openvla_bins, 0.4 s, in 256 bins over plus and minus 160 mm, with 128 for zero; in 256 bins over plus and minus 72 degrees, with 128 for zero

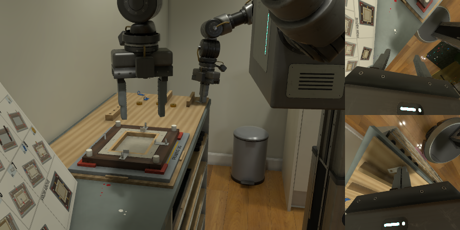R 126 -65 1593, -11 97 23, 71 23 -66, 1. L -59 -7 759, -1 95 32, 97 -7 22, 64. Base. Camera 472, 1 -95 -32

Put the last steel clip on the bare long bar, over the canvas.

127 113 120 128 128 128 0 128 128 128 128 128 128 148 128 128 128
